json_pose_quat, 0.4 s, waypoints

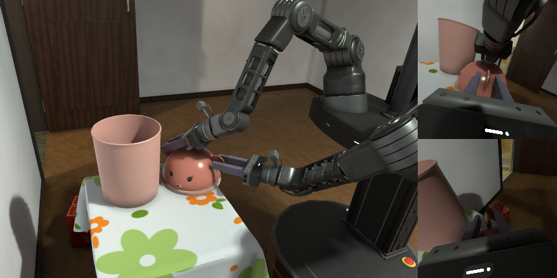R 673 -255 699, 59 -59 -54, -71 -71 0, 37. L 545 -128 684, 70 -71 -3, -71 -70 0, 38. Camera 936 642 1225, -36 -80 -47, -92 39 6
{"right": {"position": [0.673, -0.255, 0.699], "rotation": [0.183, 0.811, -0.338, 0.441], "gripper": 0.037}, "left": {"position": [0.545, -0.128, 0.684], "rotation": [0.268, 0.664, -0.276, 0.641], "gripper": 0.038}}

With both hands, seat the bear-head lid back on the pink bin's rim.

{"right": {"gripper": 0.000}, "left": {"position": [0.546, -0.127, 0.685], "gripper": 0.000}}
